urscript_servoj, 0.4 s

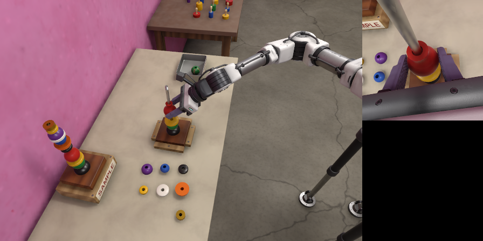R joints 62 79 -90 109 45 -56 -132, 880 -31 896, 76 12 -64, 16 -99 0, 48. Torso joints 610. Base. Camera 665 562 1612, 18 -60 -78, -98 -20 -7
servoj([1.0769, 1.3858, -1.5684, 1.8966, 0.7896, -0.9701, -2.3084])
rq_move(143)
set_torso([0.610])
set_base([0.000, 0.000, 0.0000])

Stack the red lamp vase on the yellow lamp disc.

servoj([1.0824, 1.3338, -1.6177, 1.8809, 0.7186, -0.9354, -2.2982])
rq_move(163)
set_base([0.000, 0.000, -0.0002])
